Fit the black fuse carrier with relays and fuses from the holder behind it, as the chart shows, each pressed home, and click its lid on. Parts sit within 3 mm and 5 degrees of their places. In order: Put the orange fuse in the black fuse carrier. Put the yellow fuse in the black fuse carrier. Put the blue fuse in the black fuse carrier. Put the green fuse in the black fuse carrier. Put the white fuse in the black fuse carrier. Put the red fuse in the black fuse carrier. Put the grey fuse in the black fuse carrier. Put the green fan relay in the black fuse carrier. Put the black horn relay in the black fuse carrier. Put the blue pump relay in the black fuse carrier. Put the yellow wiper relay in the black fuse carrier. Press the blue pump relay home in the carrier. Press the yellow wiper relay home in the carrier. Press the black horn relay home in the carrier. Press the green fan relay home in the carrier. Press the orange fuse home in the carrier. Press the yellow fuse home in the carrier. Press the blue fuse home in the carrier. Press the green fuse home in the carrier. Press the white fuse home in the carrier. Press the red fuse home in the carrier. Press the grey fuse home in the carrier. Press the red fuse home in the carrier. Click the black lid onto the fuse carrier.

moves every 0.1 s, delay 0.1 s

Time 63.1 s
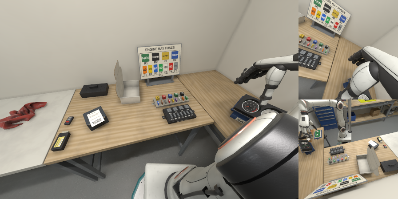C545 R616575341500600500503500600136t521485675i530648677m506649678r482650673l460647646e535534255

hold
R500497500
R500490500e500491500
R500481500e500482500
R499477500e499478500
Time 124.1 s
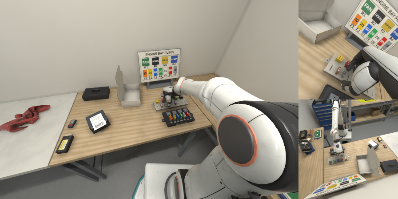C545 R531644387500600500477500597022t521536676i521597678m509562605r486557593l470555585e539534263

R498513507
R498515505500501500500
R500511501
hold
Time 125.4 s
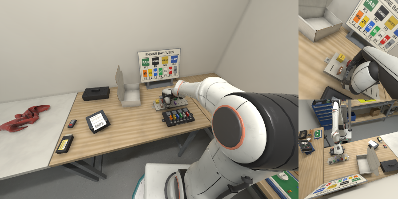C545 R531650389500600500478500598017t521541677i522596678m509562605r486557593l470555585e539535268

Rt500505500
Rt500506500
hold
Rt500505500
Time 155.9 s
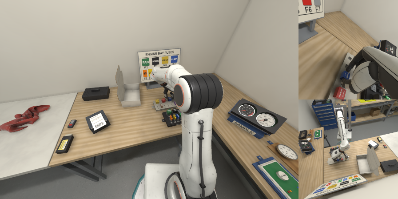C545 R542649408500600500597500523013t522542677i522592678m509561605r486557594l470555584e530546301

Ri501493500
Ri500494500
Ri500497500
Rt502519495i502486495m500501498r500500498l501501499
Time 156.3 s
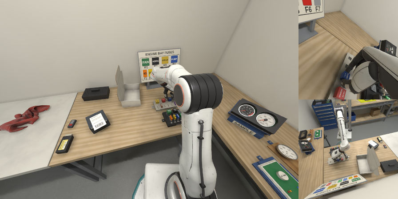C545 R542649408500600500597500523013t521540677i522586679m509561605r486557594l470555584e530546301

Rt504535488i505471487m500500496r500500496l501501497
Rt506547481i508460480m500499495l501501496
Rt505544482m500500495r500500496
Rt505544482i508459481m500500495r500500496l501501496
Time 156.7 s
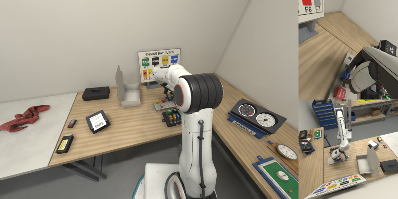C545 R542649408500600500597500523009t521543676i522585678m509561601r486557590l470556581e530546301

Rm500500496r500500496
Rm500500496r500501496l500501497
Ri508459480m500500496r499501496l500501497
Rm500500496r499501496l500501497
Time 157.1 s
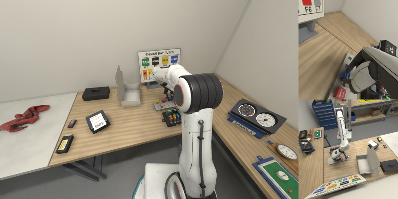C545 R542649408500600500597500523009t521544676i522586678m510562596r486558585l470557577e530546301

R501495499m500500496r499501496l500501497
R501489499m500501496r500501497l500501497
R500480500
R500471500m499502498r500502498
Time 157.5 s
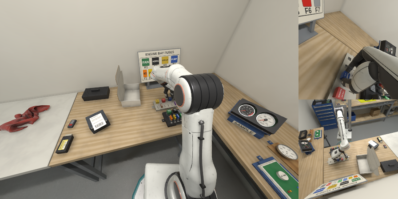C545 R542647408500600500597500523009t521544676i522586678m510563591r486559581l469559573e531546299

R502465497500498500500
R506463492500495500500
R509469488500487500500
R511483486499476501500
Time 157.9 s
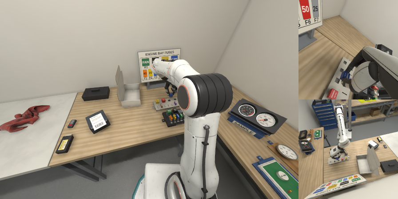C545 R544632406500600500596500529010t521544676i522586678m509564589r486560580l469559572e533541290

R511494486499469501500
R510497487500466500500
R509498487501466500500
R509499487501468501500
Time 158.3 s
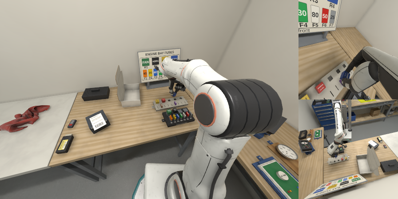C545 R548629401501600499572501569010t521544676i522586678m509564589r486560580l469559572e537536274

R509500488501471501500
R508499490501475501500
R507499491501477501500
R506499491501478501500
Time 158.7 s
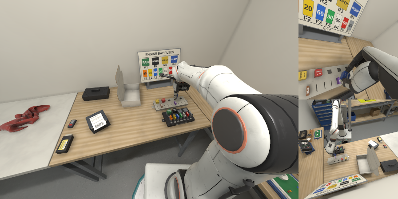C545 R551629397501600499537501593010t521544676i522586678m509564589r486560580l469559572e539534264

R505500492500480501500
R506499492500480501500
R506499492500480501500
R506500492501480501500
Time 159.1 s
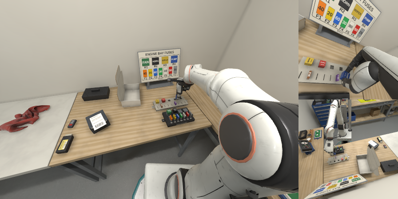C545 R554629393501600499507501600010t521544676i522586678m509564589r486560580l469559572e540534262

R506500493501480501500
R506500493500480501500
R506500492499478501500
R506499491500475501500
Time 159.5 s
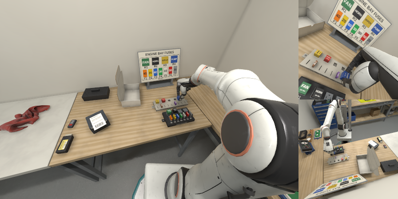C545 R556629390502600500477500597010t521544676i522586678m509564589r486560580l469559572e541534264

R507498490500473502500
R509499488500470501500
R510500488499468501500
R509500488499467501500
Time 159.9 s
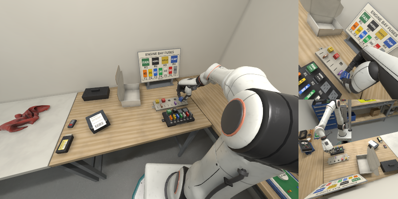C545 R560629386502600502439499579010t521544676i522586678m509564589r486560580l469559572e545536271

R509501488499466501500
R509501487498467501500
R510502487498467500500
R510504488498466500500
